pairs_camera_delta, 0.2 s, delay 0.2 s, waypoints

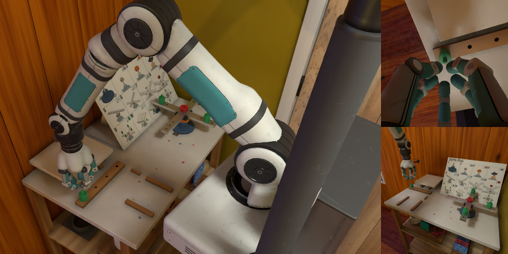R -347 169 1076, -7 76 65, 98 15 -8, 20, tips 0 -18 147, 17 -6 147, 10 14 146, -11 15 147, -17 -6 147. Base. Camera 952, 7 -76 -65

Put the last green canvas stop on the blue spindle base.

position x=+2 y=-1 z=+2 rotation rx=+0.0 ry=+0.0 rz=+0.1 grip=-1 thumb thumb_x=+0 thumb_y=+0 thumb_z=-1 index index_x=+0 index_y=+0 index_z=+0 middle middle_x=+0 middle_y=+0 middle_z=+0 ring ring_x=+0 ring_y=+0 ring_z=+0 little little_x=+0 little_y=+0 little_z=-1 | base forward=+0 left=+0 turn_left=+0.0
